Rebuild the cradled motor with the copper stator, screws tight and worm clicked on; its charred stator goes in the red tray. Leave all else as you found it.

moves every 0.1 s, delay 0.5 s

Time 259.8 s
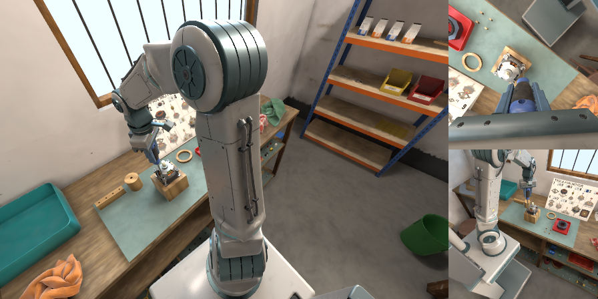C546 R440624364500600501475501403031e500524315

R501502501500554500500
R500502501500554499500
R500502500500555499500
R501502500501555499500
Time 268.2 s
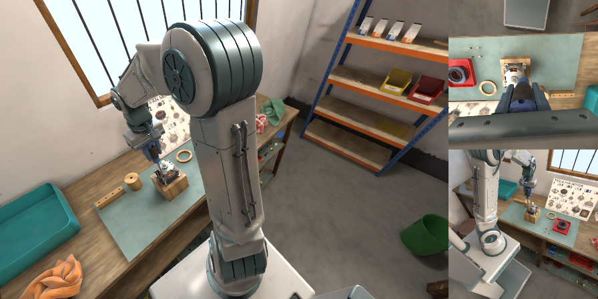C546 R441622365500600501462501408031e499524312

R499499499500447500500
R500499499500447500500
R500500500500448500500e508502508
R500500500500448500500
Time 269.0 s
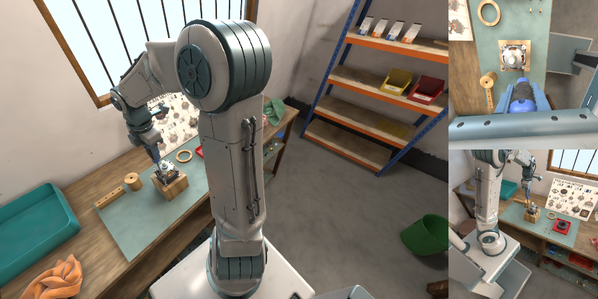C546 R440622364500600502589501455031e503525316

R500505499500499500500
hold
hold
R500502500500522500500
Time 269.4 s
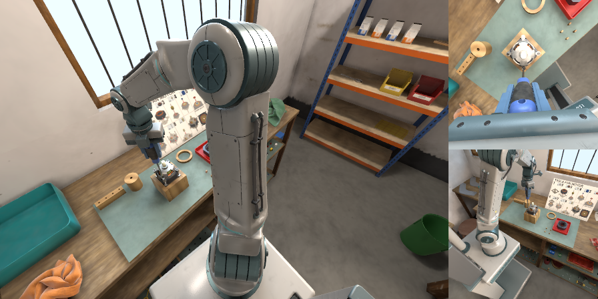C546 R440623364499600501598501520031e506526319

R500502500500545500500
R499502500500554500500
R499502500500554500500
R500502501500554500500
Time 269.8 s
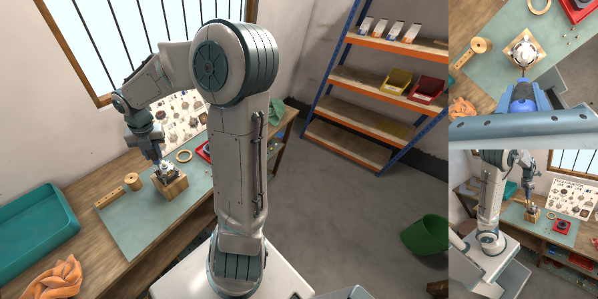C546 R440624364499600501598500521031e506526320

R500502501500554501500
R500502501500554500500
R500502500500555500500
R500502500501555500500
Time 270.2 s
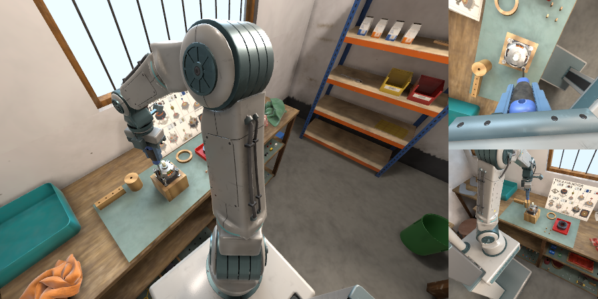C546 R440624364500600501587501451031e502525317

R500502500501554500500
R500502501500554500500
R500502501500554500500
R500502501501555500500
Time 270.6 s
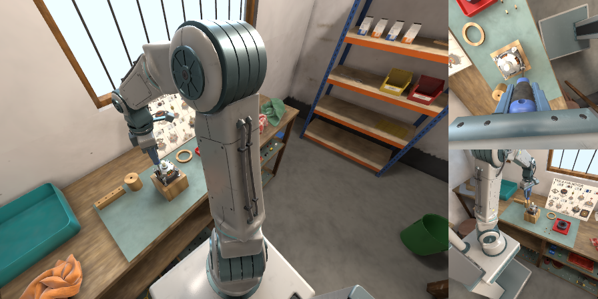C546 R440624364500600501525501403031e500524314

R500502500501555500500
R501502501501554500500
R501502501500554500500e499500500
R501502501500555500500
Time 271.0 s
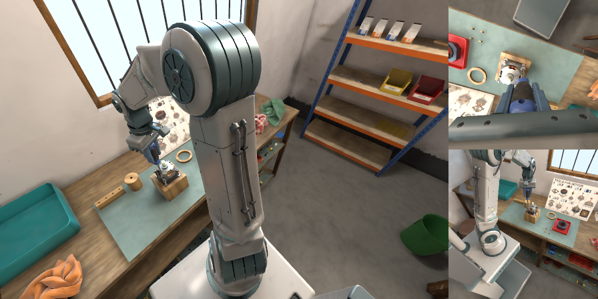C546 R440624364500600500448500414031e498524312

R500502500500555499500
R500502500501554499500
R500502500500554499500
R501502500500554500500
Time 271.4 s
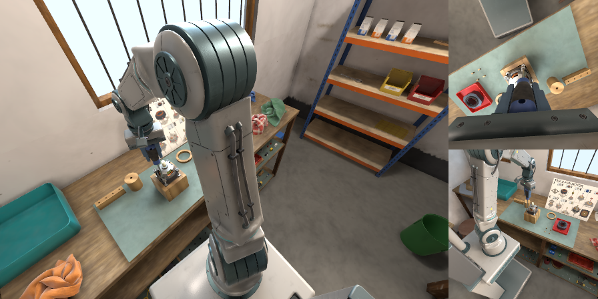C546 R440624364500600500402500478031e497524311

R501502500500554499500
R500502500500555499500
R500501500500551499500
R501498500500532500500
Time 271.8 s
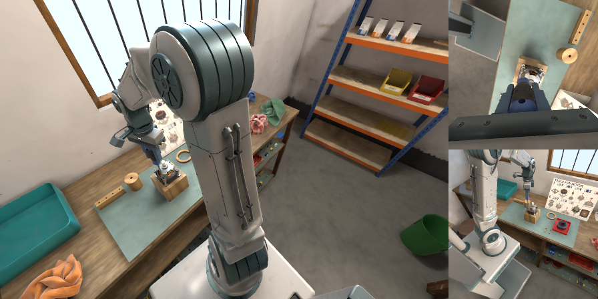C546 R440624364499600500417499555031e496524310

R501494500500508500500
R501494500500480500500
R501497501500459499500
R501500501500449499500
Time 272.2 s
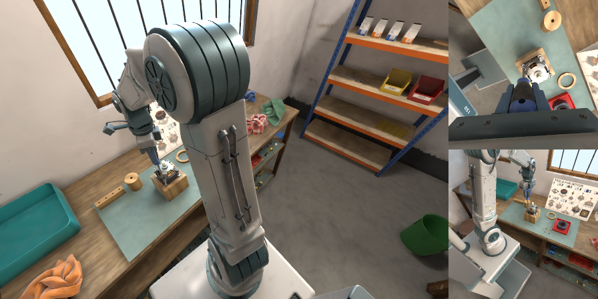C546 R440624364499600501480499598031e494523308

R500500501500447500500
R500500500499447500500
R500499500499448500500e505501505
R500500501500448500500
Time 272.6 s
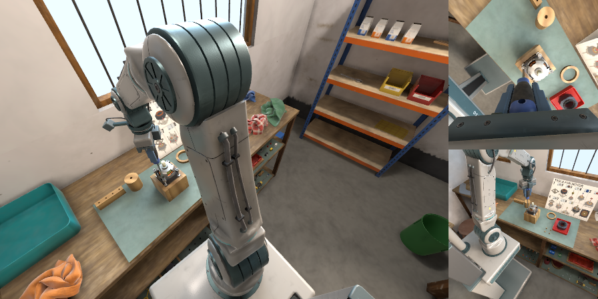C546 R441622364500600501459499591031e495523308

R501500501500447500500
R500500500500447500500
R500500500500447500500
R501500501500447500500
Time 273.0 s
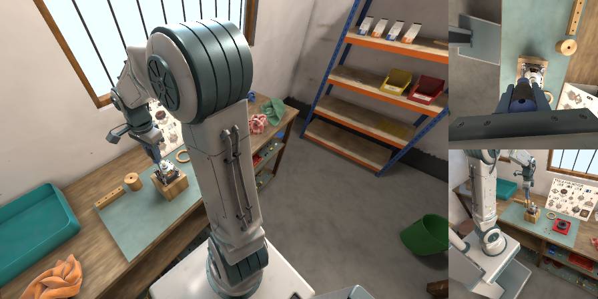C546 R441622364500600500403500525031e496523309

R500499501500447500500
R499499500500447500500
R500500500500447500500
R500500500500447500500
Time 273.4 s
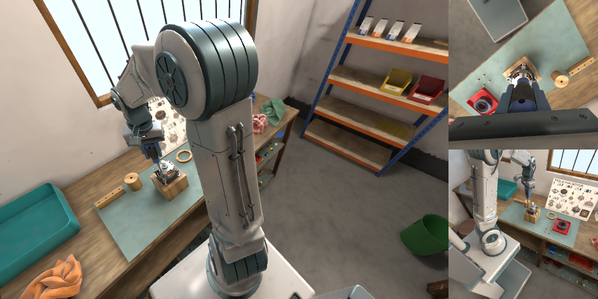C546 R441622364500600501410501457031e497524310

R500500500500447500500
R500500500500447500500
R500500500500447500500e506501507
R499499500500447500500
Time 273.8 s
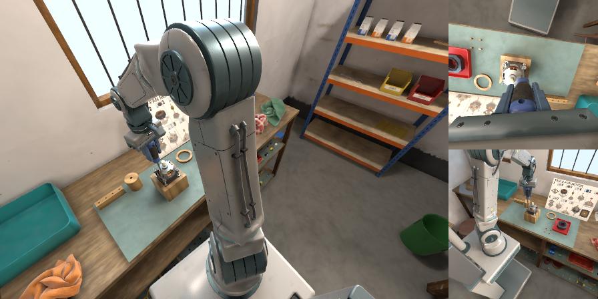C546 R441622364500600501468501405031e499524311

R500499500500448500500
R500500499500448500500
R500500499500447500500
R500500500500447500500
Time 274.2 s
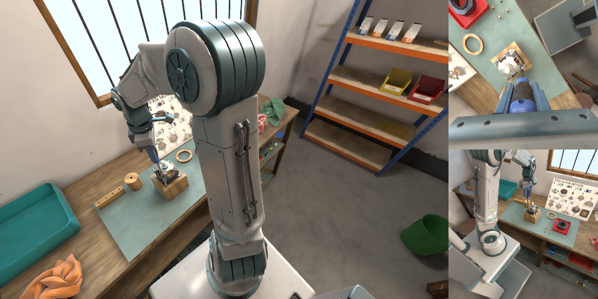C546 R440622364500600501546501411031e500524313

R500500500500451500500
R500504500500469500500
R500507500
R500505500499498501500
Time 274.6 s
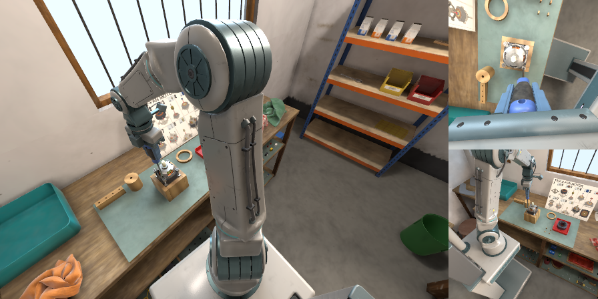C546 R440622364500600501596501471031e502524315

R500502500
R500502500500500500500
hold
hold
